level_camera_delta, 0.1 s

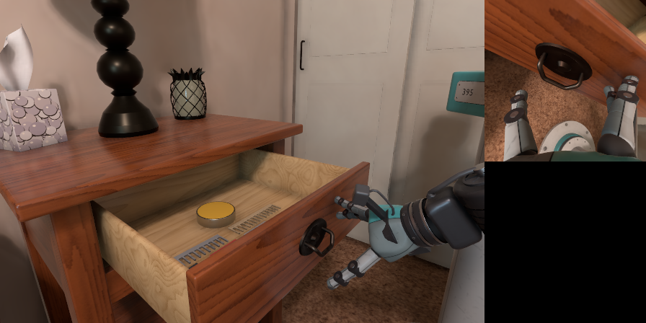R 153 279 404, -57 60 56, 34 -45 83, 106, tips 0 -64 122, 19 81 113, 0 63 123, -19 86 109. Camera 323, -1 30 95, 100 3 0

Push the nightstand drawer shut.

R471498526498501503500t500500500i500505496m500499500r500500500
